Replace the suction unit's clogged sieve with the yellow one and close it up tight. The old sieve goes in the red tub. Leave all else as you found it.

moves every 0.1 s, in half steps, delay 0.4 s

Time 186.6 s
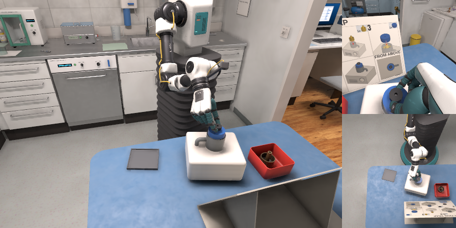C533 R542611398550584479461500408013t515527624i515566625m507545563r490543556l478542551e499613494

Ri500502500m500499507r500501504l500499504
Rm500498507r500499505l500499503
Rm500499507r500499503l501499505
Ri500501500m500500505r500498504l500500503
Rt499504500i500496500m500501504r500499505l501499505
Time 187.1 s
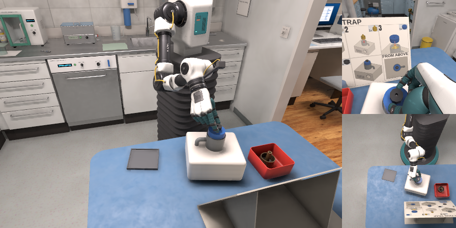C533 R542610397553584486475500403020t516522624i515569625m507545563r490541556l478541551e494612491

hold
hold
Rt500504500i500496500
Ri500501500
Rt500499500i500499500
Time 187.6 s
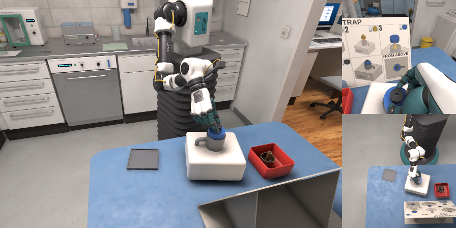C533 R542610398553584486475500403019t515523624i515571625m507543573r490540564l478540557e494612491

Rt501506498i501492498m500500499r500501499l500500499
R500496502t501513497i502484496m500500497r500500497l500500497
R500496502498504500500t502519495i503480494l501500497
R501496504498524500500m500500497r500500497
R501496506500546500500t502520494i503482494m500500497r500500497l501501497
R503496508500558500500t501520494m500500497
R503498508500556502500t503519494m500500497r500500497l500500498
R500496502500496500500m500500497r500501497l500500498
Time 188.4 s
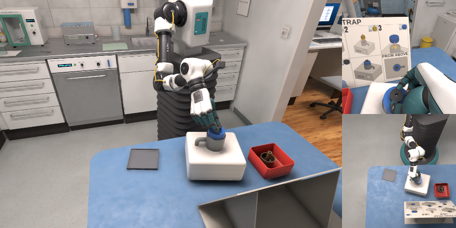C533 R542610397552584485473499404012t515527624i515565625m507544571r490540563l479539557e496613492

hold
Rt506517496i502480494m500500497r500501498l500501498
hold
Rt503520494i502483494m500501497r499501498l500501498
Rt502518495i501486496m500501499
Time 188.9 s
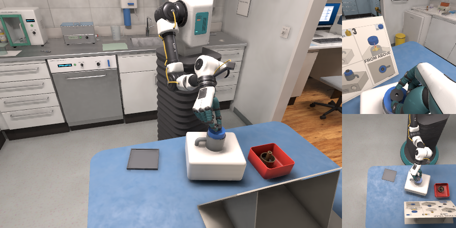C533 R542610398545584470445500417011t512529623i516566625m507544567r490540559l479540554e508614496

R502496504500496500500t501507498i501494498r500501500l501500500
R500498502500492500500t501499500i501500500m500499501r501499501l500499501
R500498500500476500500t501496500i501502500
R500498498498458502500t500495500i500504500m500499501
R500498500498460502500t500496500
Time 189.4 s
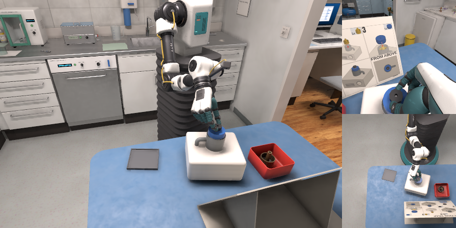C533 R542610397548584475453500412012t515527624i515565625m507545563r490541556l478541551e503614495

hold
Ri500502500m500500505r499500503l501499503
Rm500500506r499499504
Ri499501500m499500506r499500507
Rm499500505r500501504l500501504
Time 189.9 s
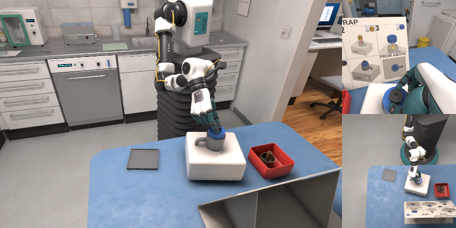C533 R542610397552584486475500403019t515522624i516570625m507544564r491540557l478540552e494612491

Rt500503500i499497500m500500504r500501504l500500505
Rt500510500i500495500m500500503
Rt500504500
Rt500501500i500495500
Rt500503499i500497499
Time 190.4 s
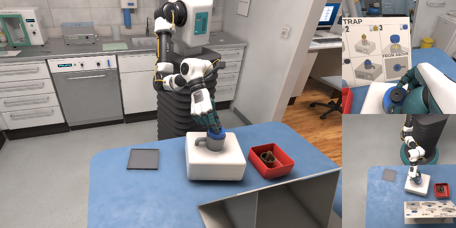C533 R542610397552584486475499403021t515522624i515571625m506543572r490540564l479540557e494612491

Rt501511497i502489497m500500498r500500498l500500498
Rt502518495i503483495m500500497r500500497l501500497
Rt502520494i503481494m500500497
Rm500500497r500500497l501501497
R501494504500518500500m500500497r500500497
R501496506500540500500m500500497l500500498
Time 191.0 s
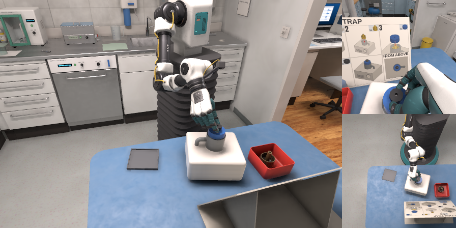C533 R542610397552584486475500403013t515527624i516567625m506543572r490541564l479539558e494612491

R503496506500556498500m500500497r500500497l500500498
R503496508500560500500
R503496506500560500500m500500497r500501497l500501498
R503496506500560500500
R498496502500490500500t507518495m500500497l500501498
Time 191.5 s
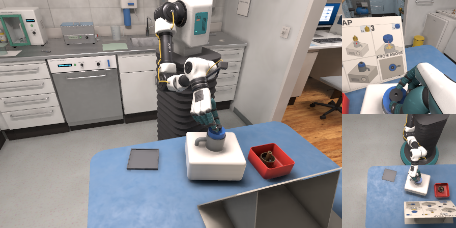C533 R542610398549584476455500411012t514528624i516566625m506544568r490540560l479540555e503614495

R498498500m500501498r500501498
hold
hold
Ri502484495m500501499r499501499l500501499
Rt503515496i501488496
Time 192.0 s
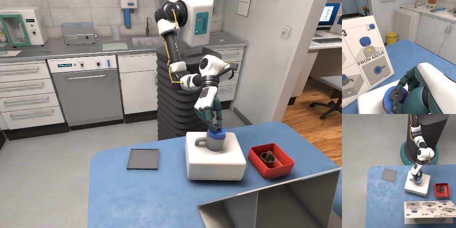C533 R542610398544584468441500419012t514528624i516565625m506544564r490541557l478541552e509614496

R502496500500498500500t501505499i500496499m500499500r500501500l501500500
R502496500500490500500t500499500i500501500m500499501r501499501l500499501
R501496496498462500500t501497500i501503500
R499496494498434500500t501496500i501503500
R498496496498440500500t501497500
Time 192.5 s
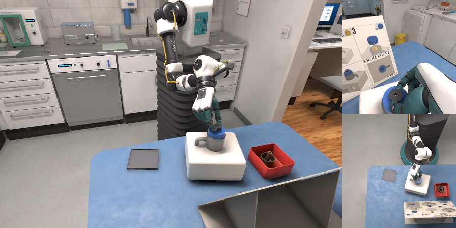C533 R542610398545584469442500418013t514527624i515565625m506545563r490543556l478542551e509614496

R498494502500468500500
R503496506500490500500
hold
Ri499501500m500499505r500498502l500500502
Rt500504500i499498500m500499511r499499510l501498508
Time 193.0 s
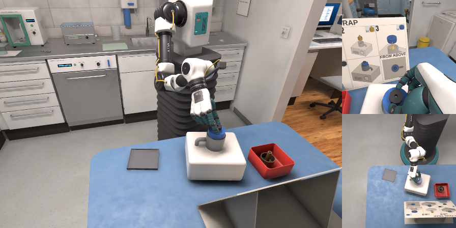C533 R542610397553584485474500403019t515522624i516569625m506544563r491541557l478541552e494612491

Rr499499509
Rt500504500i499497500
Rt500499500i500497500
Rt500501500i500501500
Rt500509498i501493498m500500499r500500499l500500499
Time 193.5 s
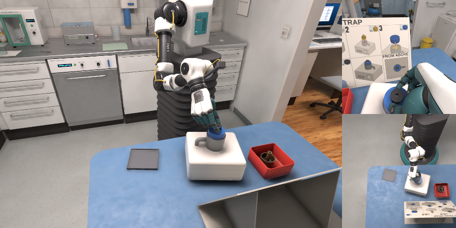C533 R542610397553584486475499403015t515525624i516568625m506543573r490540564l478539558e494612491

Rt501515497i502487497m500500497r500500497l501500497
Rt501511498i501491498
R500496502500508500500i501491498m500500497r500500497l501501497
R501496504500530500500t501511497i501490497m500500497r500500497l501501497
R503498506500550500500m500500497
R503498508500558500500t502513497i501489497m500500497r500500497l500500498
R503498508500560500500t503514497i501488497m500500497r500501497l500500498
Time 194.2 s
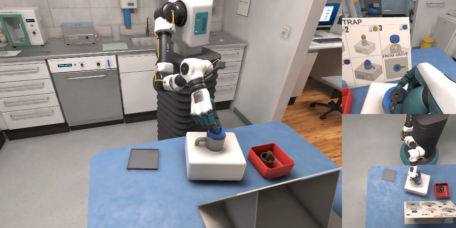C533 R542610397553584486475500403013t515526624i516566625m507543572r490540563l479539557e494612491

R503498510500560502500t503515496i501487496m500500497l500500498
R505496507500554502500t504516496i502485496m500500497r500501498l500501498
R505496505500542500500t505518495i502483494m500500497r500501498
R502496504500530500500m500501498l500501499
R501498504500522500500t507516496r500501499l500501499
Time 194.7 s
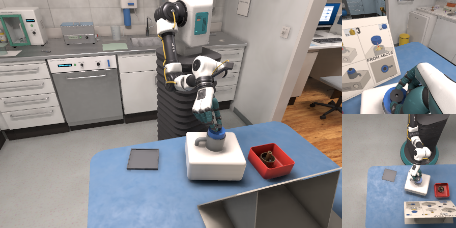C533 R542610398543584466438500422012t513527624i516565625m507543567r490540559l479540553e513613497

R502498504500520500500t508517495m500501499r499501499
R502498504500520500500
R502498504500520502500
R502498504498520502500
R502496504498522500500
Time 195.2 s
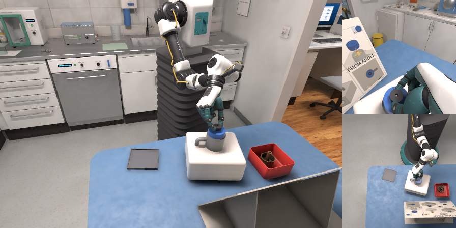C533 R542610398532584456419500442011t512528623i516565625m507544563r490541557l478541551e521611498

R502496504500522500500t509516496r500501500
R500496502500496500500
hold
Rt510516495
hold
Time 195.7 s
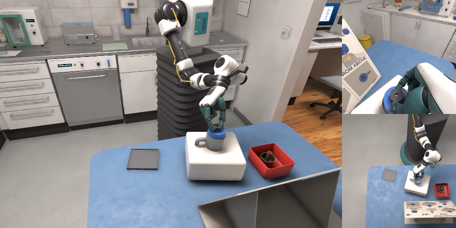C533 R542610398523584451409500458011t512529623i516565625m507545563r490542556l478542551e526608497

hold
R500496502500498500500t506512497i501488496
R498496502500490500500t502503499i500496499
R496496501500468500500t500498500i500501500
R494496499500446500500t500497500i500503500
R494496497500430500500t500497500
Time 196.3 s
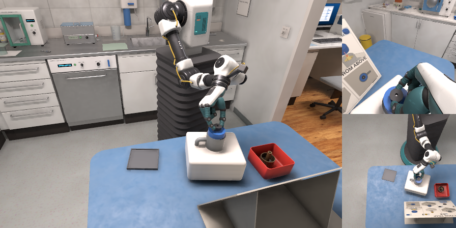C533 R542610398525584452411500454011t513528623i516565625m507545563r490543556l478542551e525609497

R494496499498430500500
R496496501498452500500
R501496504500478500500
Rt500501500
Rm500500501
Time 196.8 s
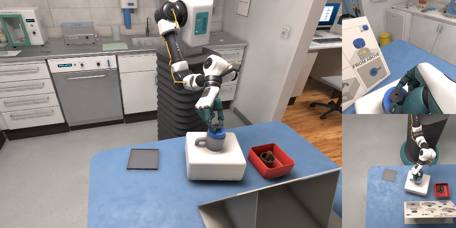C533 R542610397541584465434500425017t513524623i516568625m507545563r490543556l478542551e511613496

Rt501499501i500502501m500499505r500498504l500500503
hold
Rt502503501i500496500m500499510r500498509l501497508
Ri499494500
Rt501505500
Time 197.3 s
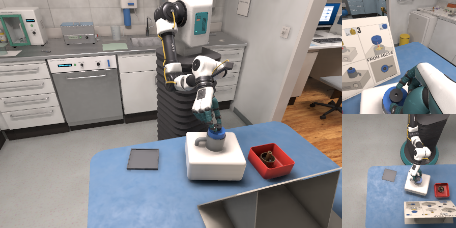C533 R542610398546584471447500415018t513524623i516569625m507544563r490543556l478542551e507614496

Rt500503499i500497499
Rt501511498i502490497m500501498r500500499l500501499
Rt502518495i503483494m500500497r500500497l501500497
R500496502500504500500t502520494i503481493m500500497l501500497
R501496504500520500500t502520494i503480494m500500497r500500497l501500497
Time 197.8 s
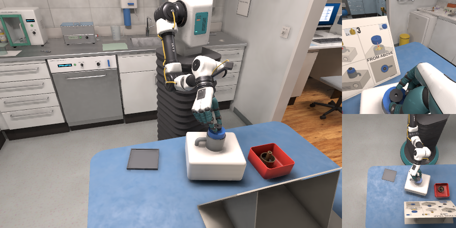C533 R542610398546584471447500415015t515525625i515567626m507543574r490540566l479539559e507614496

R501496506498540500500m500500497r500500497
R503496508498552500500i502482494m500500497l500500498
R505496507498554500500m500500497r500500497l500500498
R505496505500542500500
R502496504500530500500t505519495i502482494m500500497r500501497l500501498
R501496504500520500500
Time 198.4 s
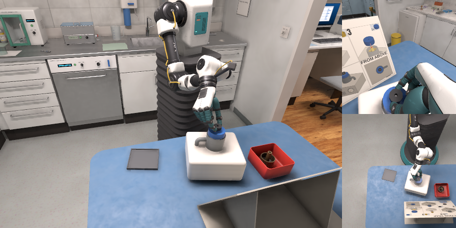C533 R542610398539584462430500429012t513527624i516565625m507544569r490540561l479539555e515613498

R501496504500520500500t508519495m500500497r500501498l500501498
R501498504500520500500
R502498504498520500500
R502498504498518500500t509519495m500501499r500501499l500501499
R502498502500518500500
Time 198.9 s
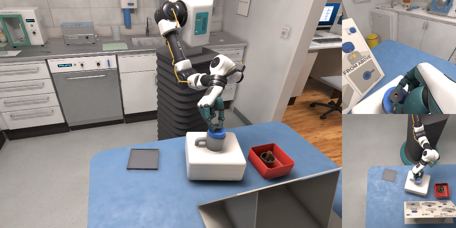C533 R542610398529584454415500448011t511528623i515565625m507544565r490541558l479540552e522610498

R502498502500520500500
R502496504500520502500t511519495r499502499
R500496502500498500500
hold
hold
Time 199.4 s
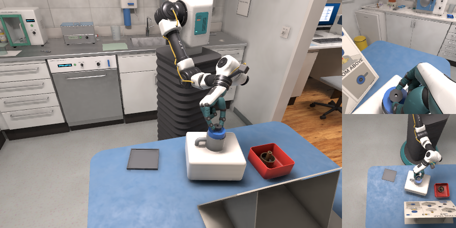C533 R542610398521584449407500463011t510528623i515564625m507545563r490542556l478541551e527608497

hold
hold
R500496502500498500500t509516495i502485495
R500496502500490500500t504507499i501494499
R498498498500464500500t500499500i500501500
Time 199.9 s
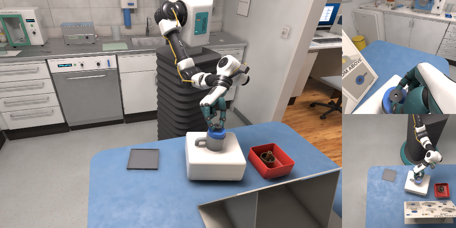C533 R542610398521584450408500461012t511528624i515565625m507545563r489543556l478542551e527608497

R496498497500436500500t500497500i500503500
R494498497498418500500t500495500i500504500
R494498497498418500500i500504500
R496496501498446500500
R500496502500474500500t500499500
R505496505m500500501
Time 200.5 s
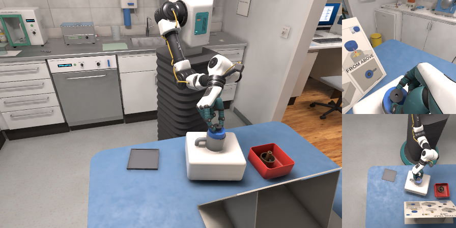C533 R542610397538584461428500431017t512524624i515568625m507545563r489543556l478542551e516612497

Rt502500500i500501500m500499505r500499502l500499501
Rm500499506r500498506l501498505
Rt503500500m499500506r500498504l501499504
Rt502504501i500495500m499500507r500498508l501499507
Rt502509501i500495500
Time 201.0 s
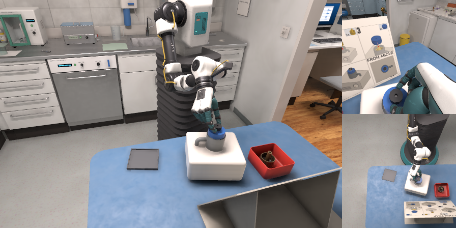C533 R542610398546584471447500415020t512522624i515571625m507544564r490543556l478541551e507614496

Rt501504500i500495500m500500504
Rt500499500i500495500
Rt500506499i500496499
Rt501514497i501489497m500500498r500501498l500500499
Rt502518496i502486496m500500497r500500497l501500497
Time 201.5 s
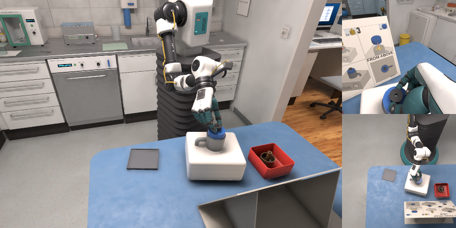C533 R542610398546584471447500415015t515525625i515568626m506543574r490540566l479539559e507614496

Rt502514496i502490497m500500497
R500496502500504500500t502513497m500500497r500500497l501501497
R501496504500522500500t502512497m500500497r500500497
R501496504500540500500m500500497l500500498
R503496506498552500500t502514496i500489497m500500497r500501497l500500498
R505496505498554502500m500500497l500500498
R504496503500544502500t504517496i501488497m500500497r500501497l500501498
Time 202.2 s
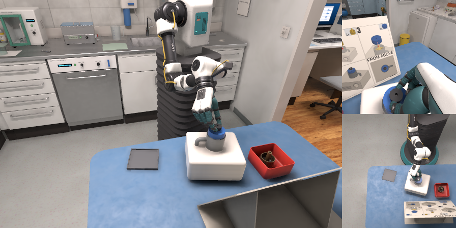C533 R542610398546584470445500416013t514527625i516566625m506544570r490540562l479540556e508614496

R502496502500530500500t505518495i502486496m500500497l500501498
R500496502500520500500t506519495i502483495m500500497r500501498
R500496502500518500500t507521494i502482494m500501498l500501499
R502496502500520500500t508521494r500501499l500501499
R502496502498520500500i503484494r500501499
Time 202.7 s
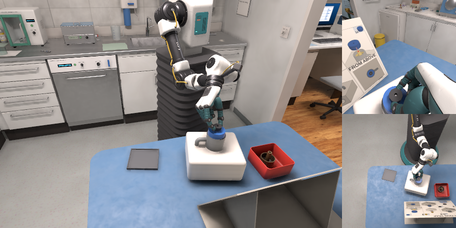C533 R542610398531584455418500443012t512527624i515565625m506544566r490541558l478541553e521611498

R502498502498520500500
R501498504500520500500
R500496502500496500500
Rt510520494
hold
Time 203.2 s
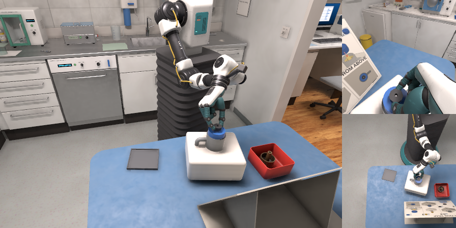C533 R542610398525584451411500455012t511528624i515564625m506545563r490542556l478542551e525609497

hold
hold
R500496500498498500500t507513497i501489497
R498496500498490500500t502503499i500497499
R496496499500466500500t500498500i500501500
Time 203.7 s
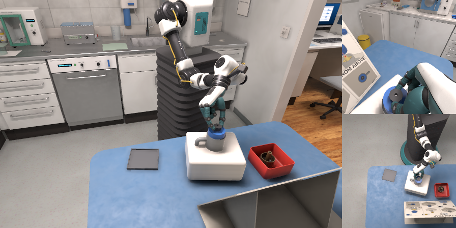C533 R542610398525584451410500456011t512528624i516565625m506545563r490542556l478542551e525609497

R494496497500442500500t500497500i500503500
R493496495500426500500t500497500i500504500
R494496497498426500500i500503500
R498494500498450500500i500501500
hold
R505496505500494500500
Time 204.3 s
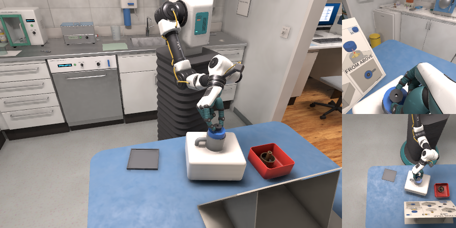C533 R542610397536584459425500434017t512524624i516567625m506545563r490542556l478542551e515613497

hold
Rt501499500i500501500m500499503r500499502l500499501
Rt503504501i499497501m500499511r500498510l501497509
hold
Rt502505500i499496500
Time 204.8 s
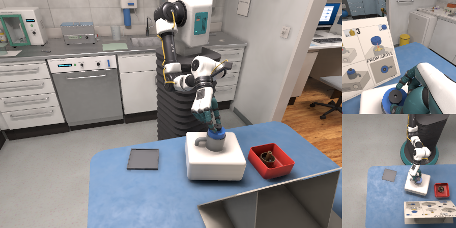C533 R542610397546584471447500415019t512523624i516569625m506545563r490542556l478542551e506614496

Rt502502499
Rt502508498i501492498m500500499r500500499l500500499
Rt502515497i502486496m500500497r500500497l501500497
Rt502519495i503482494
Rt502515496i502486496m500500497r500500497l501501497
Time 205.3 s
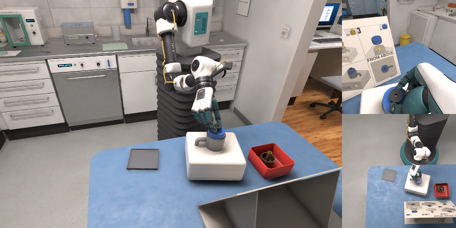C533 R542610397546584471447500415015t514525624i515567626m507544574r490540566l479539560e506614496

R501494504500512500500t502509498i501492498m500500497r500500497
R503496506500532500500m500500497l500500498
R505496507500548500500m500500497r500500497l500500498
R507496507500554500500t503511498i501491498m500500497l500500498
R507496505500548502500t504512497i502489497m500500497r500501497l500501498
R506496503500536502500t505514497i502487496m500500497l500501498
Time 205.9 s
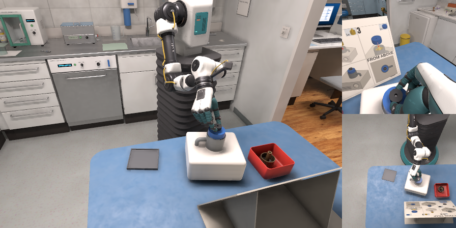C533 R541610397546584470446500416013t514526624i515565625m507544570r490540562l479540556e507614496

R504496501498524500500t506515496i502485495r500501498l500501498
R502496502498520500500t506517496i502483494m500501498
R502496504500520500500t506515496i502485495r499501499l500501499
R502496504500520500500t506517496i502484495
R502496502500520500500t507519495i502482494r499501499
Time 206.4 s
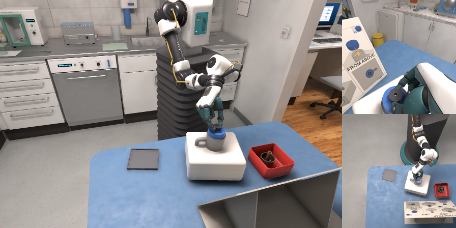C533 R542610398531584456419500442012t512527624i516565625m507544565r490541558l479540553e521611498

R502496504500518500500r500501499
R502496504500518500500
R502496504500520500500t509518495
R500496502500496500500
hold
